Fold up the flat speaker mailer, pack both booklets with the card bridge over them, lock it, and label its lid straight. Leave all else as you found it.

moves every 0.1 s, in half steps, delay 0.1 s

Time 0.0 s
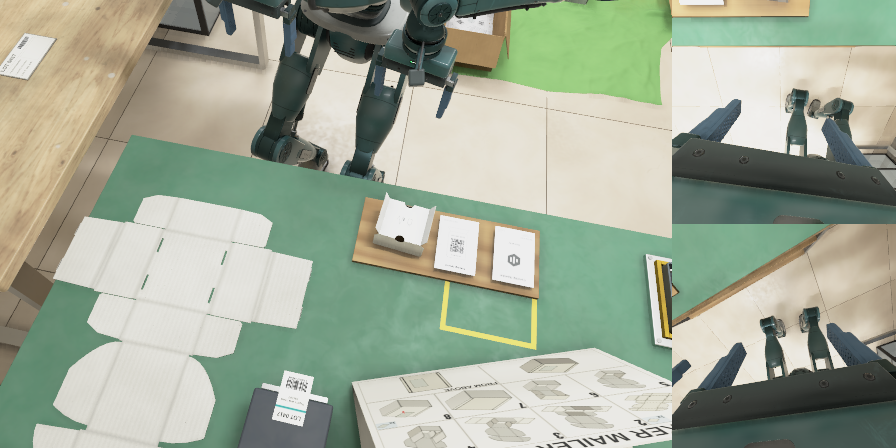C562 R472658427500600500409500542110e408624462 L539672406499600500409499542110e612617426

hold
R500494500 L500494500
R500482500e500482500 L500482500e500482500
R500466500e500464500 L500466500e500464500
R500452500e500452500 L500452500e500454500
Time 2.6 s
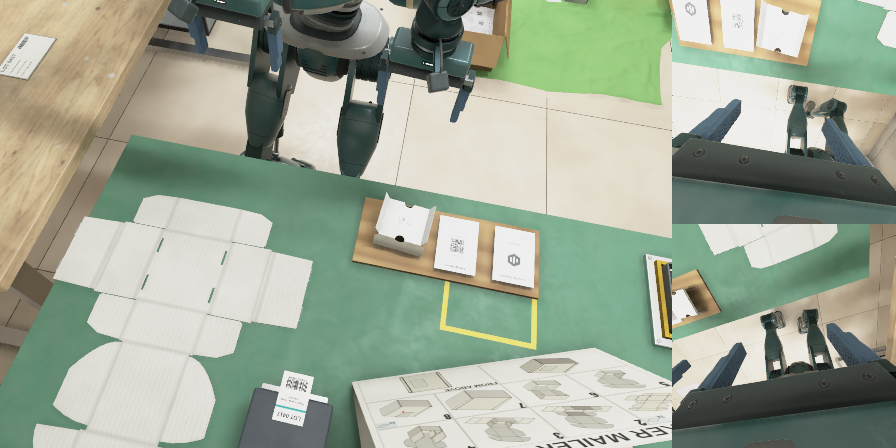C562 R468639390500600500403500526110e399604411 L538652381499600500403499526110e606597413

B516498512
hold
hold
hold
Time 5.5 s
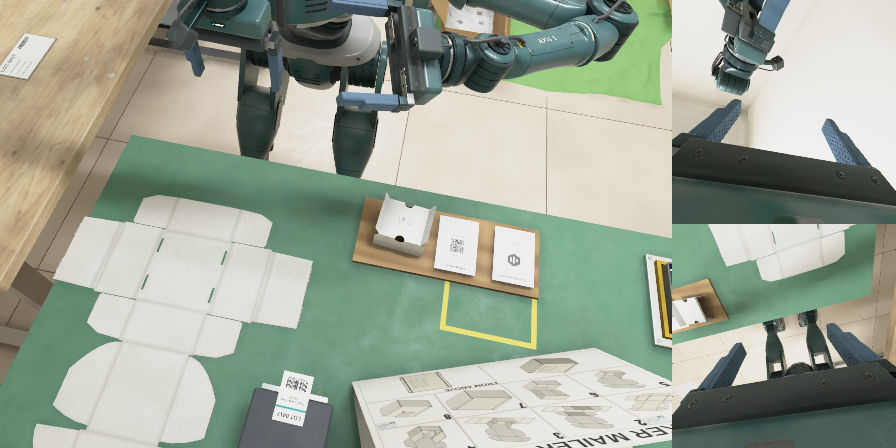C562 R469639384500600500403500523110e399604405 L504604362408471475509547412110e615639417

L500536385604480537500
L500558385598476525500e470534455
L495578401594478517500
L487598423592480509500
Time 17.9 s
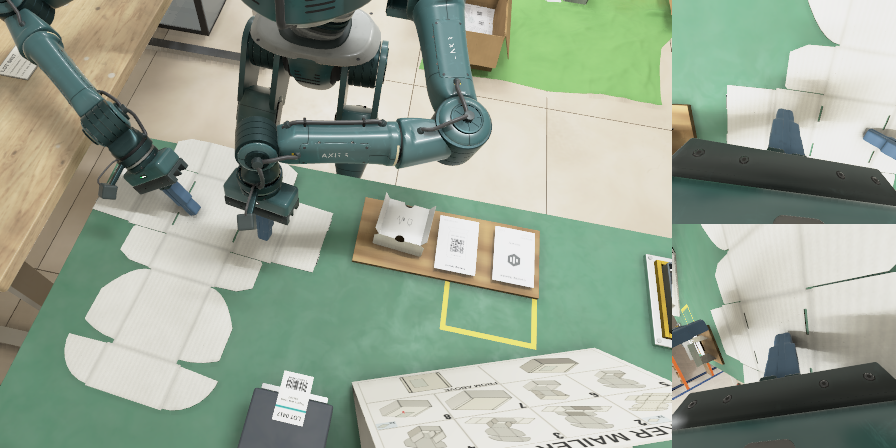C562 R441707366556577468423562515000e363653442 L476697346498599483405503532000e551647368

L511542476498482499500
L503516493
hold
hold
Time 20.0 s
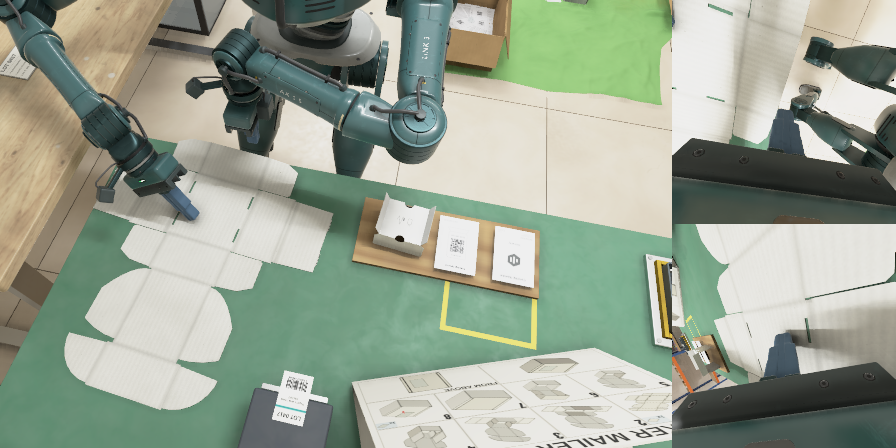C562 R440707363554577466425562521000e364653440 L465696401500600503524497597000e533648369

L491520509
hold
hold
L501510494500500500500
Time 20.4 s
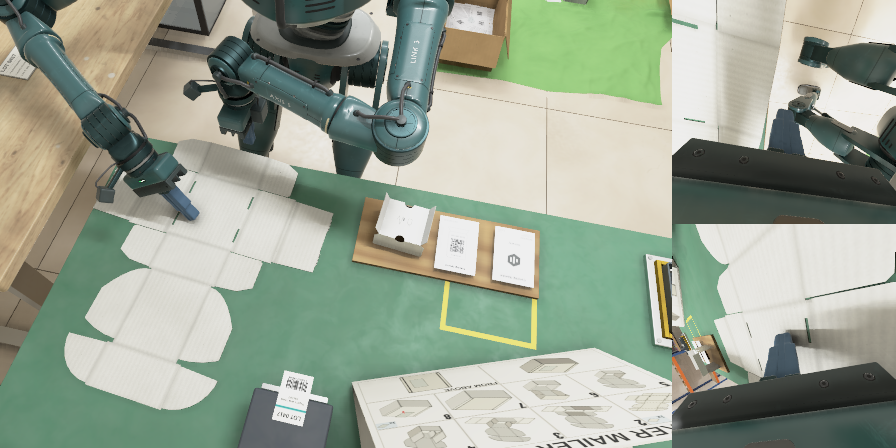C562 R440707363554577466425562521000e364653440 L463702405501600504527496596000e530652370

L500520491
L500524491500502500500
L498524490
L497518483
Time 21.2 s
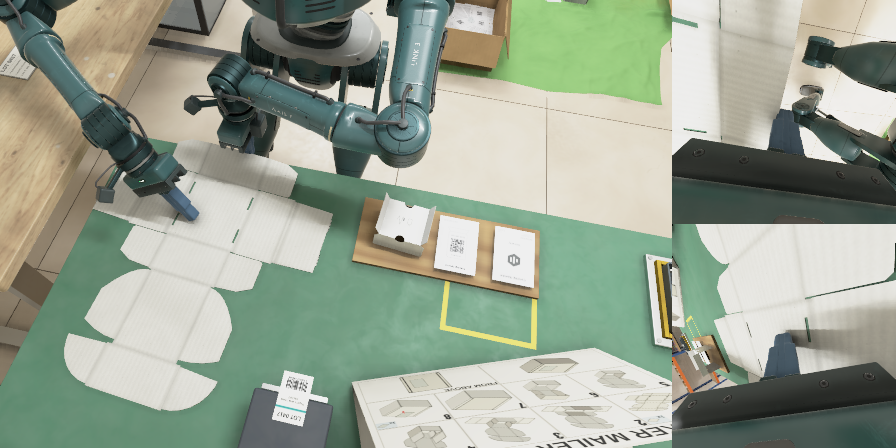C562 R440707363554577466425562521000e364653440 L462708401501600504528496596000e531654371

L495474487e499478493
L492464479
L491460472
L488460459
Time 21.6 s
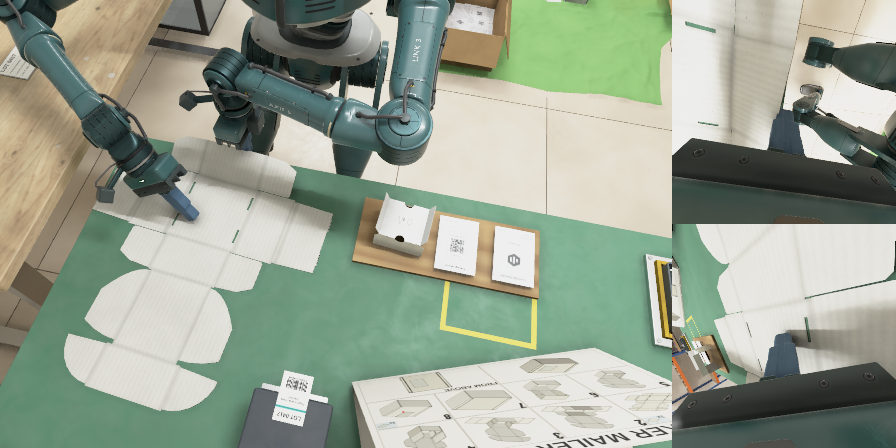C562 R440707363554577465425562521000e364653440 L462702399501600504529496596000e531651370

L484464449
L482472428498500508500
L483486413500498515500
L488512415501498518500
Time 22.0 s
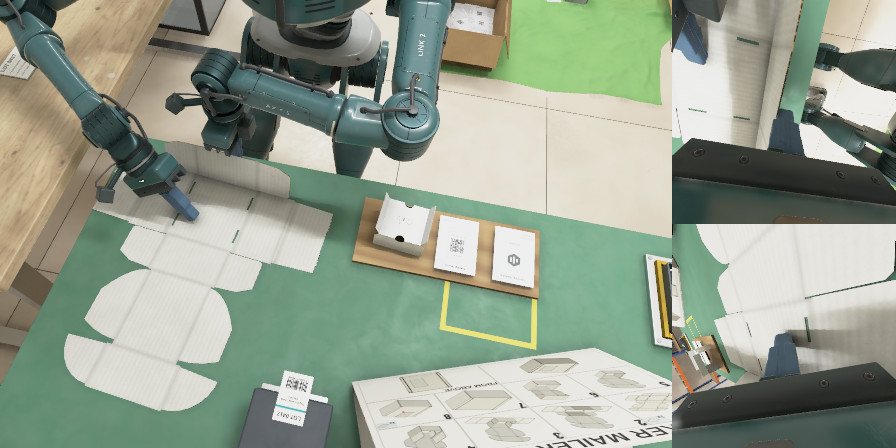C562 R440707363554577465425563521000e364653440 L458694388498600504529497596000e532646369

L491532428501500518500
L493544448499500513500
L494546464499500506500
L496538480
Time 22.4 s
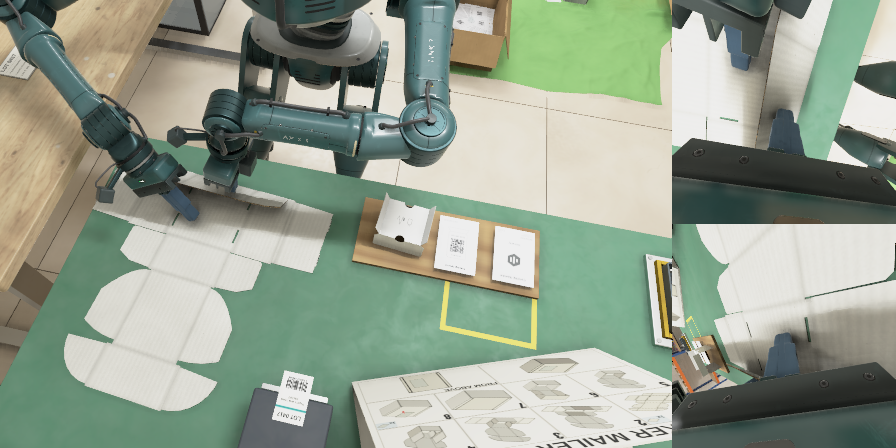C562 R440707363554577466425562521000e364653440 L457700374487599504528500596000e539649369

L498534486
hold
hold
hold
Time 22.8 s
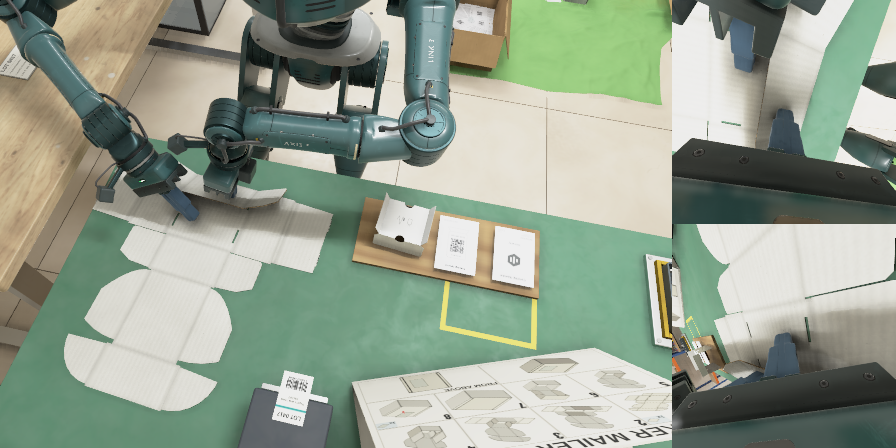C562 R440707363554577465425562521000e364653440 L456702373486599504529500596000e539651369

hold
hold
hold
hold
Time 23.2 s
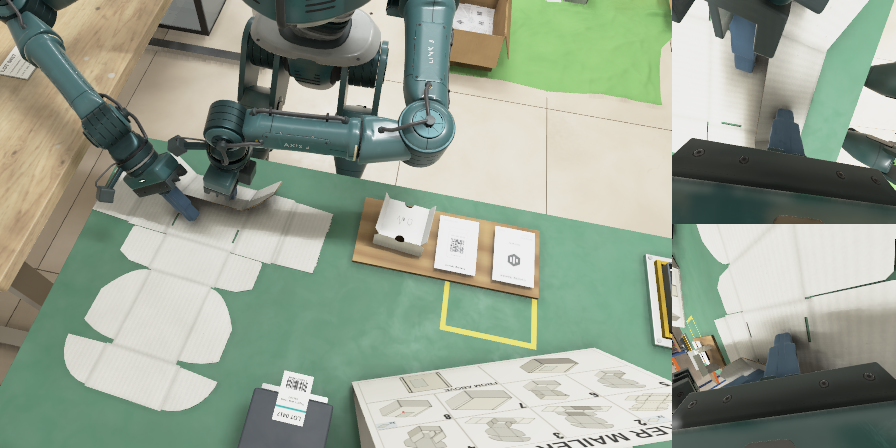C562 R440707363554577465425562521000e364653440 L456703373486599504529500596000e539651369

hold
hold
hold
hold
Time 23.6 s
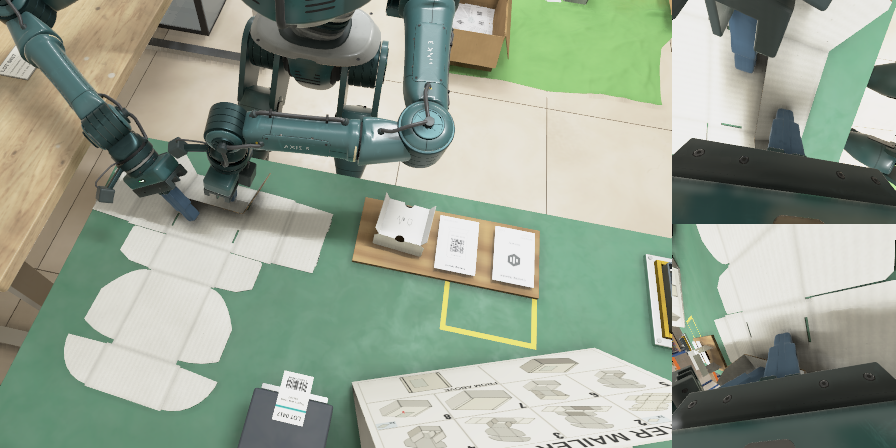C562 R440707363554577465425562521000e364653440 L456704373486599504529500596000e539651369

hold
hold
hold
L501510498
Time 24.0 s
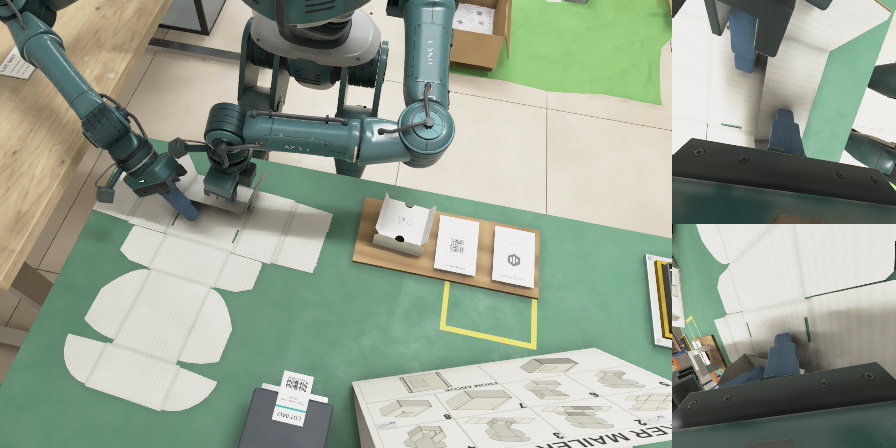C562 R440707363554577465425562521000e364653440 L456704373486599504529500596000e539651369

hold
hold
hold
hold
hold
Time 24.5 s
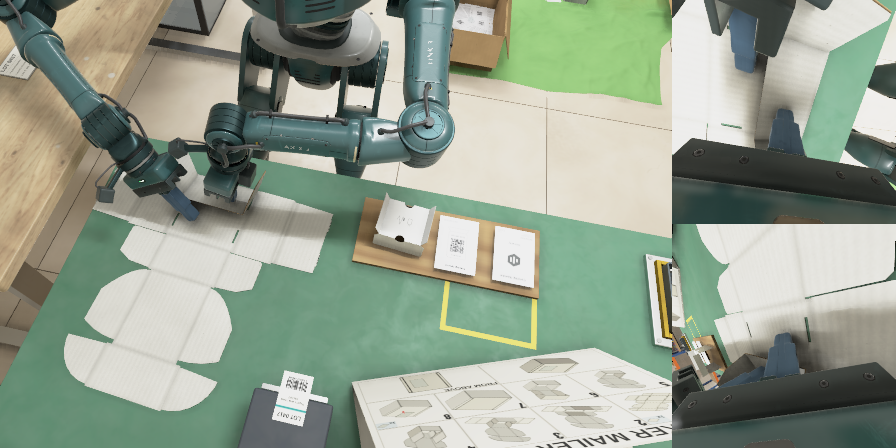C562 R440707363554577465425562521000e364653440 L456704373486599504529500596000e539651369

hold
hold
hold
hold
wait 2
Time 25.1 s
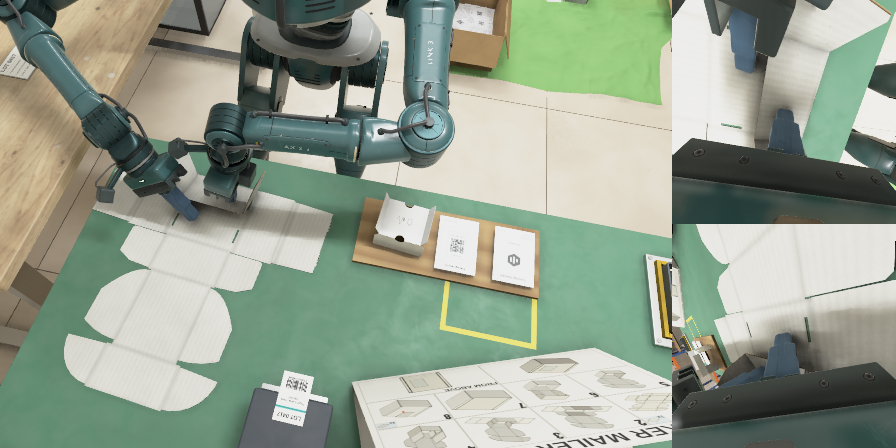C562 R440707363554577465425562521000e364653440 L456704373486599504529500596000e539651369

hold
hold
L501502498500494500500
L505470503500472500500
L511436505498448499500e509466491
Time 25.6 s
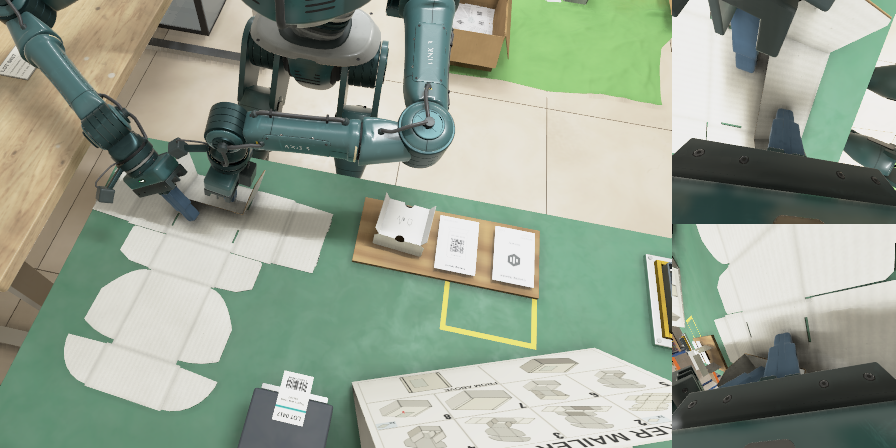C562 R440707363554577465425562521000e364653440 L456703373486599503525500597000e539651369

L516420494498436499500
L521430479498434499500
L529452452498432499500
L535476428498434499500
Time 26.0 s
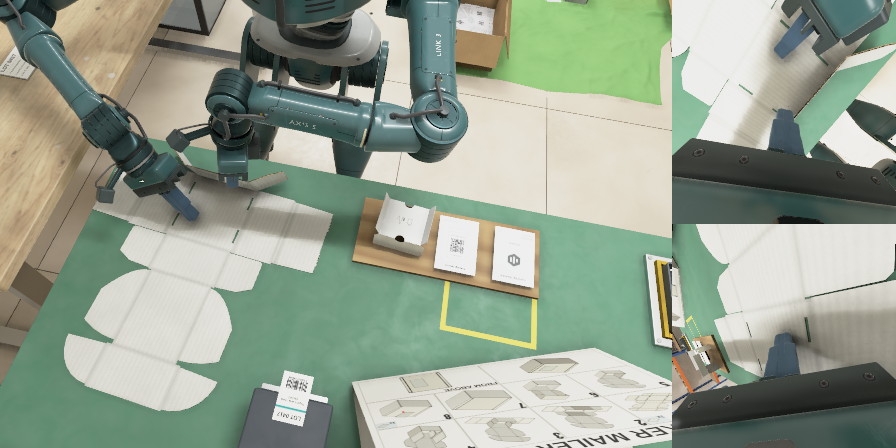C562 R440707363554577466425562521000e364653440 L460688370486599495479502598000e541645367

L535500419497434501500
L532518425497436501500
L530534426497436501500
L528540420497434501500
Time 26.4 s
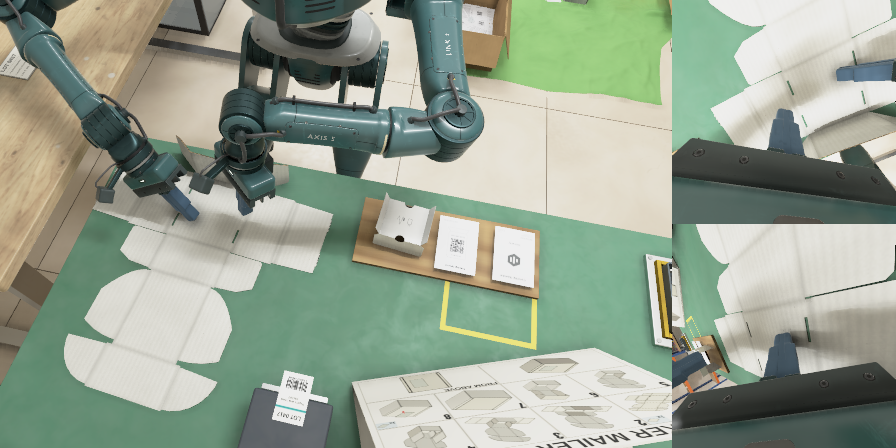C562 R440707363554577466425562521000e364653440 L468689354490599488436503577000e547644367

L527544422498434499500
L527546427498438499500e497512503
L523556440497450501500e497514503
L516560455497464501500
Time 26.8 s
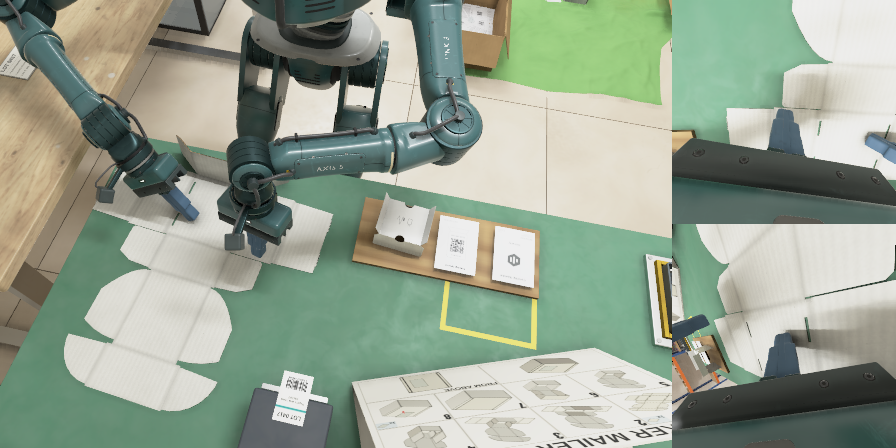C562 R440707363554577466425562521000e364653440 L474698338497599483408504539000e547647368

L508542477500482500500
L502516492
hold
hold
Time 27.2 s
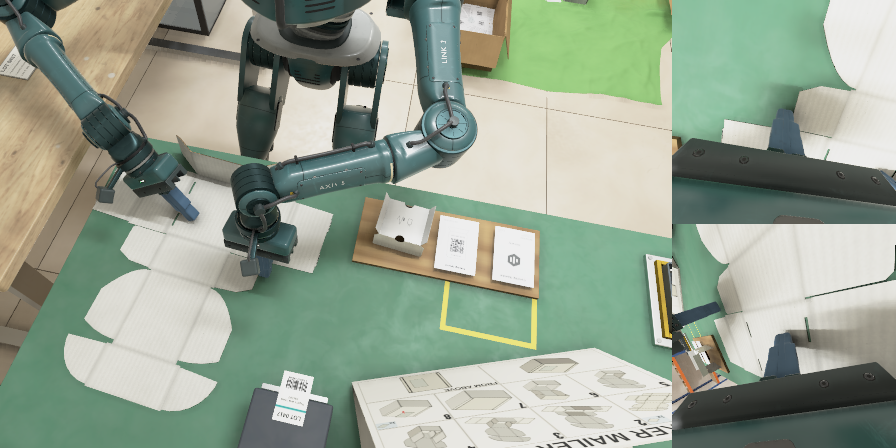C562 R440707363554577466425562521000e364653440 L475705334499599483404503528000e547650369

L499506497
L500512496
L499516497
L497516497
L495510497
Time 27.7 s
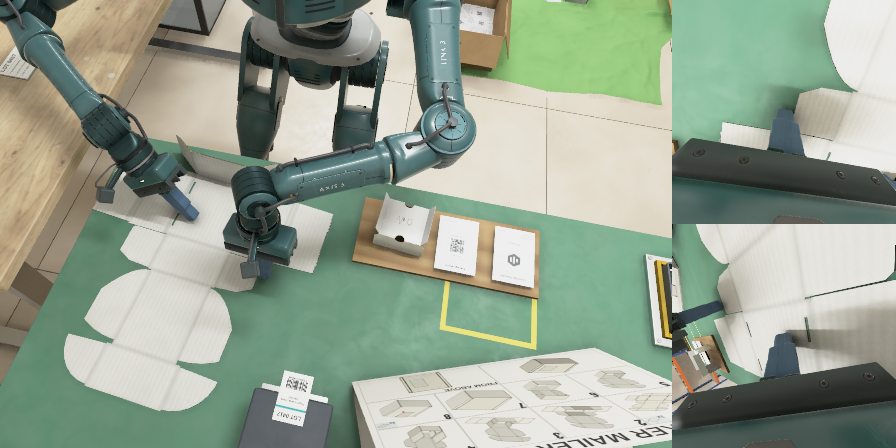C562 R440707363554577466425562521000e364653440 L475707334498599483404503528000e546651369

L491508500500498500500
L488508501
L486508502499498502500
L486508502
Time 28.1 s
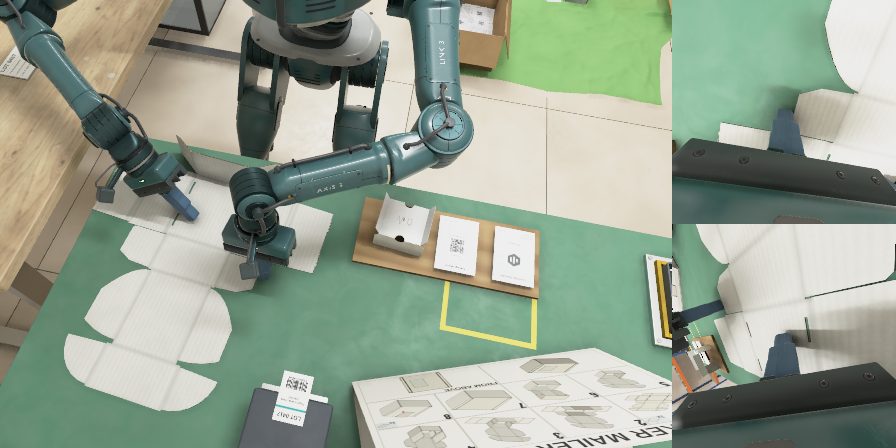C562 R440707363554577465425562521000e364653440 L475707334499599483404504527000e545651369

L490506502
L490498502
L490490502
L488476503
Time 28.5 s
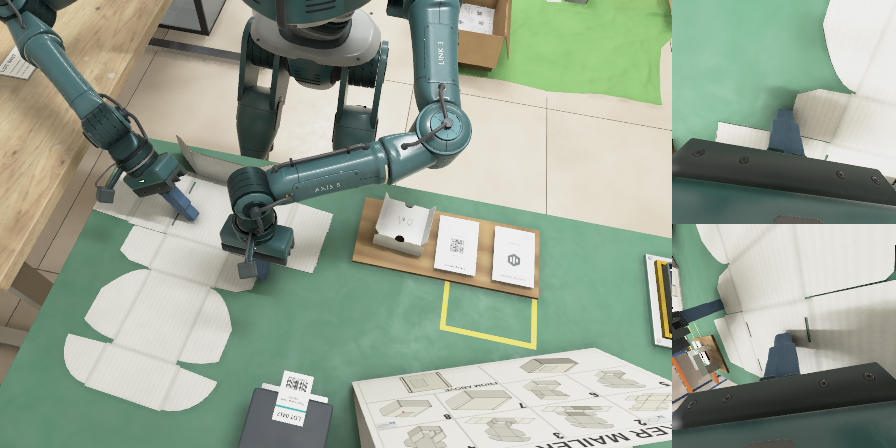C562 R440707363554577466425562521000e364653440 L474707334500598482404504527000e545651369

L485468504
L481468507
L480470506
L474472508
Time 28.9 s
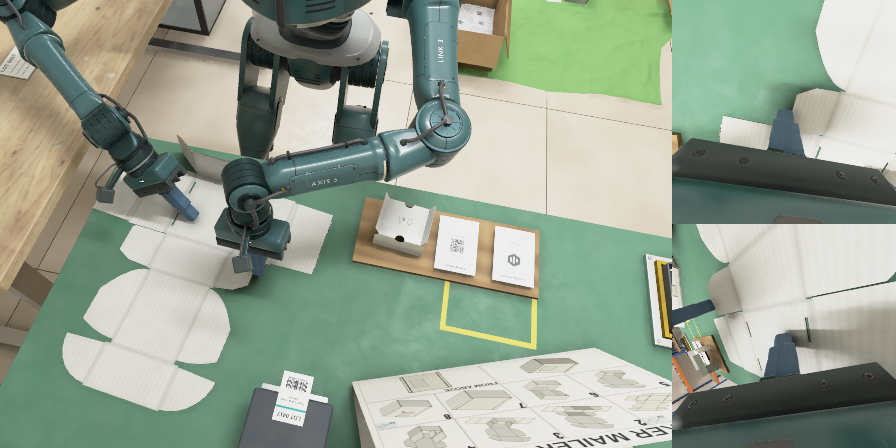C562 R440707363554577466425562521000e364653440 L473701334499598482404504526000e544649368

L474474508
L489482504
L509496500
L528524493
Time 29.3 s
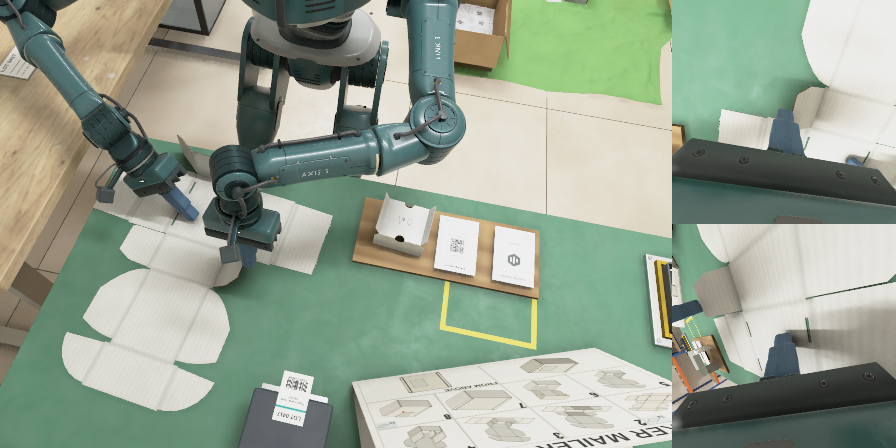C562 R440707363554577465425562521000e364653440 L469696335499598482404504527000e541647368

L534552489
L521558492
L503546499
L490526502
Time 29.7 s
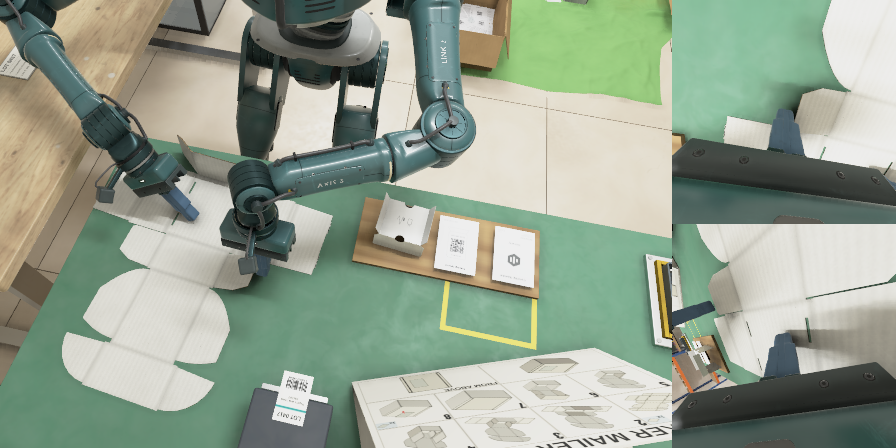C562 R440707363554577466425562521000e364653440 L475704333498598483404503527000e546651369

L488512503e489498499
L488492501
L488478501
L483468503
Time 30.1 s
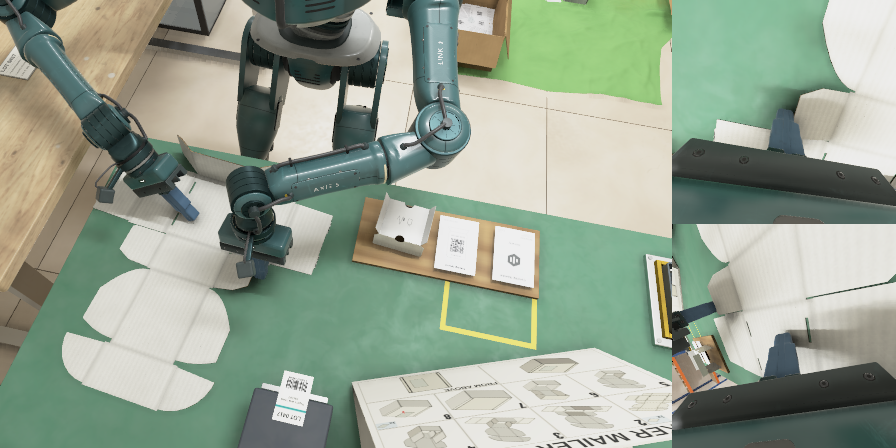C562 R440707363554577466425562521000e364653440 L473706334499598482404504527000e544651369

L475464506
L468464507
L458468509
L443476514503500508500
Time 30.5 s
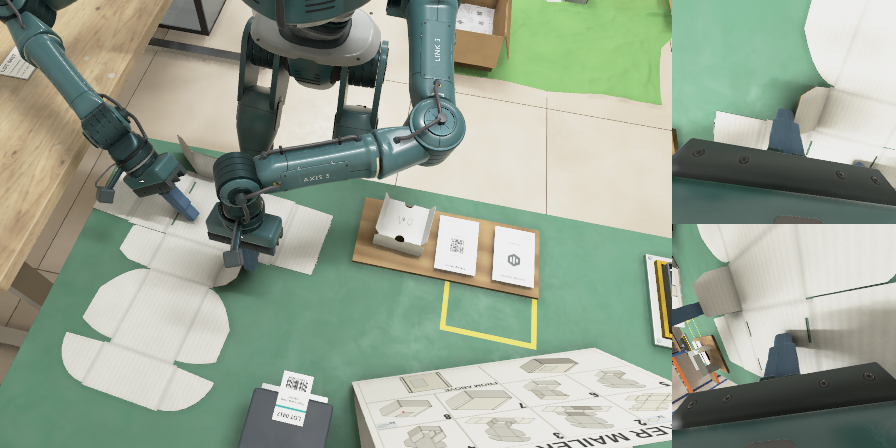C562 R440707363554577465425562521000e364653440 L469699335499598483404503527000e541648368

L430486518505500518500
L432506519505500522500
L442522517506500520500
L460532510505500513500
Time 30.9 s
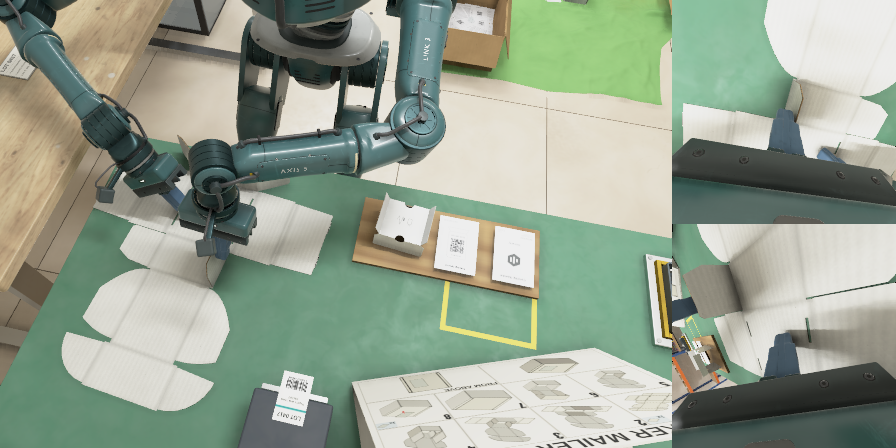C562 R440707363554577466425562521000e364653440 L456696339489598485404493527000e533649369

L475532506501500507500
L486526502e492506503
L490520502
L496510500
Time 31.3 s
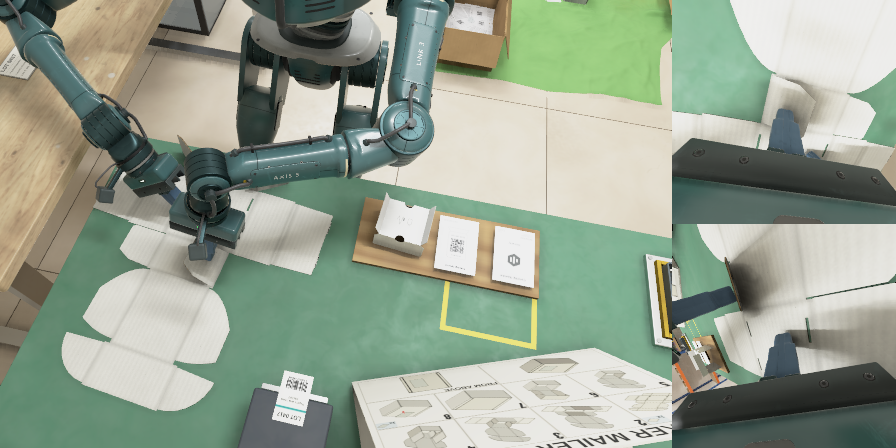C562 R440707363554577466425562521000e364653440 L449702341482598487405486527000e530652371

L498504499502500501500
hold
hold
hold
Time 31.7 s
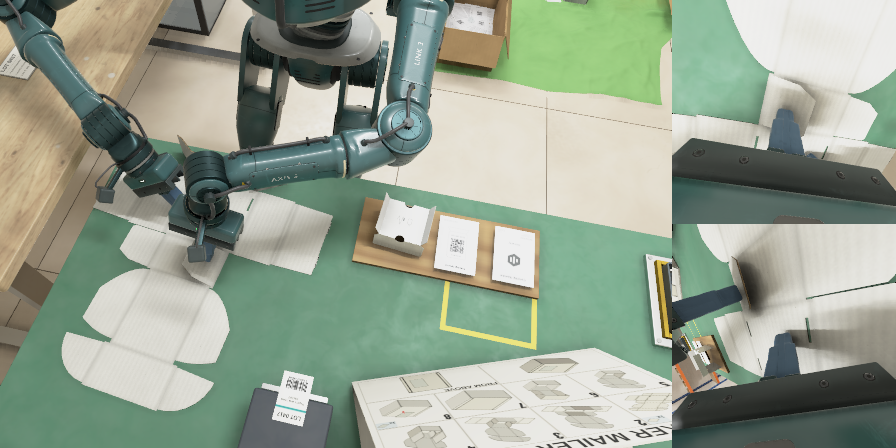C562 R440707363554577466425562521000e364653440 L449703341482598487405486527000e530653371

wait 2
L497466483497504492500
L494434466496506485500
L489446457500506485500
L491484458508504488500
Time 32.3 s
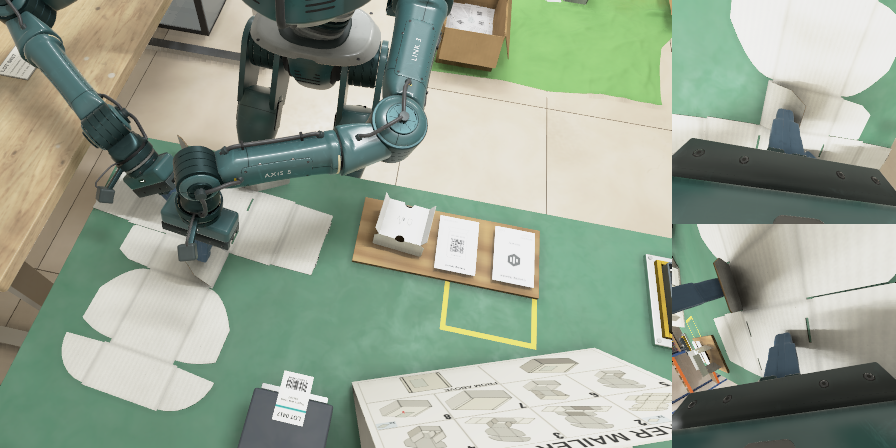C562 R440707363554577466425562521000e364653440 L448696337487598486405491529000e526648370

L491502456510502487500
L490502456510500487500
L500514461507500490500
L526538468505500494500
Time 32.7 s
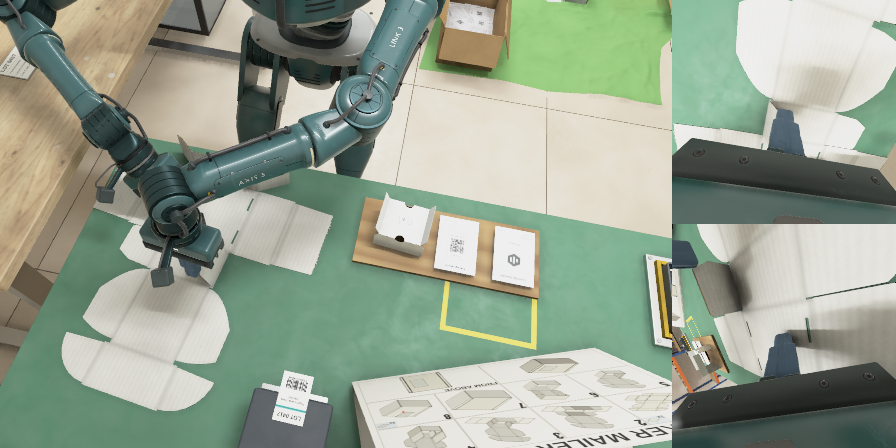C562 R440707363554577466425562521000e364653440 L446694328496600493405498530000e511641374

L539546478
L528528497
L512504512497500501500
L505486513495500502500
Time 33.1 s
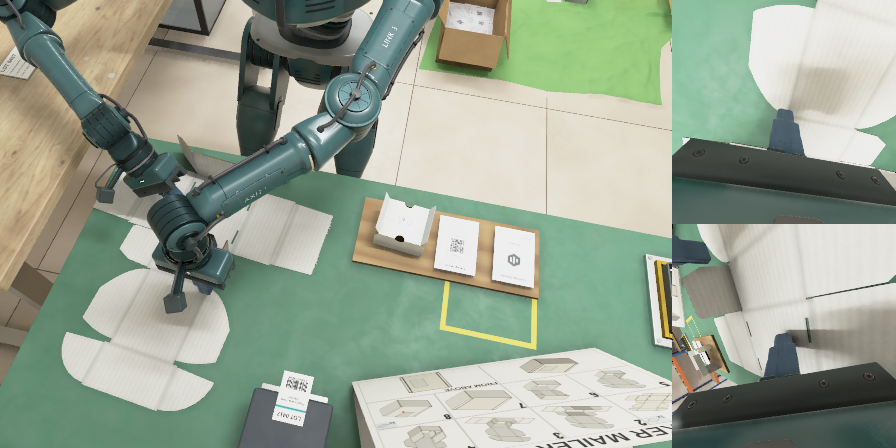C562 R440707363554577466425562521000e364653440 L452701325498600496405500530000e511644375

L503480512490500502500
L503474517484500506500e556496479
L507470523479500508500
L510468527474500508500
